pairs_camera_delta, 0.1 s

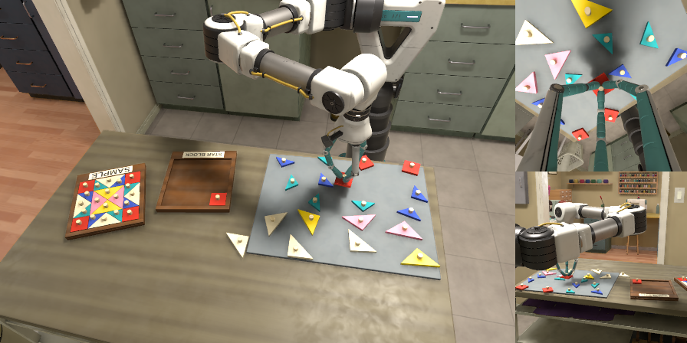R 224 11 919, 6 68 73, -12 -73 68, 7, tips 0 -9 198, 8 5 199, -9 5 199. Base. Camera 758, -7 -67 -73

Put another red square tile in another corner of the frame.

position x=-64 y=+0 z=-3 rotation rx=-0.1 ry=-1.4 rz=-1.7 grip=-7 thumb thumb_x=+0 thumb_y=+6 thumb_z=-2 index index_x=-8 index_y=-5 index_z=-3 middle middle_x=+9 middle_y=-5 middle_z=-3 | base forward=+0 left=+0 turn_left=+0.0
